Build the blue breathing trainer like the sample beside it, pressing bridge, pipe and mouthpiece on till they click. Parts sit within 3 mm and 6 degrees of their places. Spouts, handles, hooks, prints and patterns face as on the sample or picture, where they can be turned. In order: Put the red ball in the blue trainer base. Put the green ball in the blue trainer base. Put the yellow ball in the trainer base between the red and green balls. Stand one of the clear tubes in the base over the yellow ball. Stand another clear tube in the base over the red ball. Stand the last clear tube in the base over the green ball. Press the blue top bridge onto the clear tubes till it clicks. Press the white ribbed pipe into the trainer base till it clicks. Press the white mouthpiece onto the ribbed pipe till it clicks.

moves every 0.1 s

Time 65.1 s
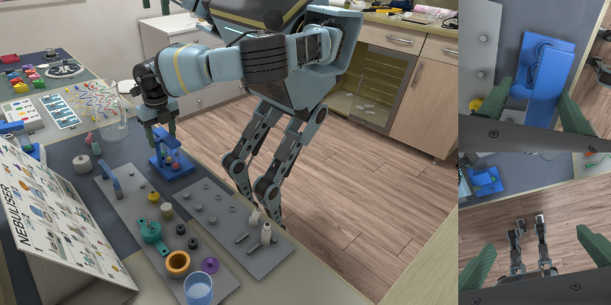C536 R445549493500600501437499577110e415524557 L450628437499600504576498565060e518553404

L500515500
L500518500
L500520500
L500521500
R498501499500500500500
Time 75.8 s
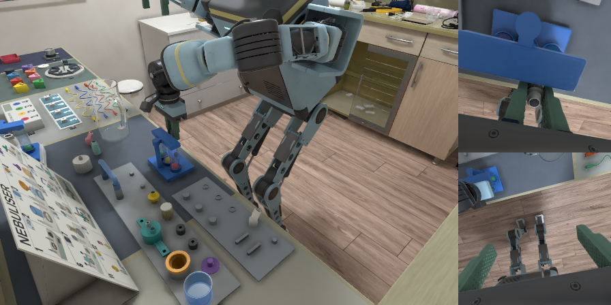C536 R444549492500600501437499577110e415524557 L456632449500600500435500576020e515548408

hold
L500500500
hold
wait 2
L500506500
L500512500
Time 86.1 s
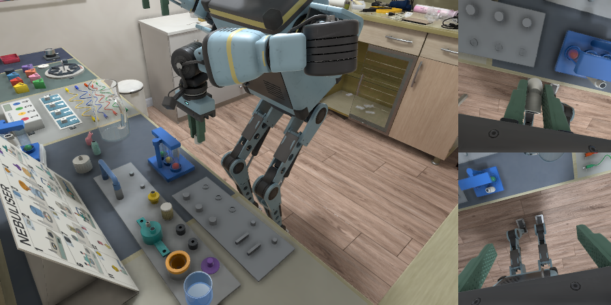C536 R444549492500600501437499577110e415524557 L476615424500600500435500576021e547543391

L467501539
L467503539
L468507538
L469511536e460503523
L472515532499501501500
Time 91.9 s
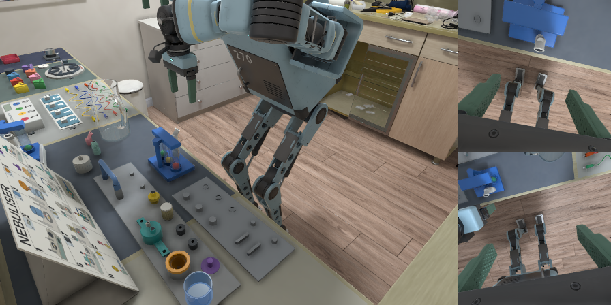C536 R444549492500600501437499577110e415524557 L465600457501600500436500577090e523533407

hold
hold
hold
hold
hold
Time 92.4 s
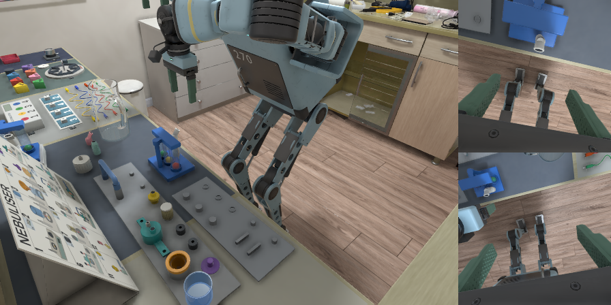C536 R445549492500600501437499577110e415524557 L465600457501600500436500577090e523533407

done
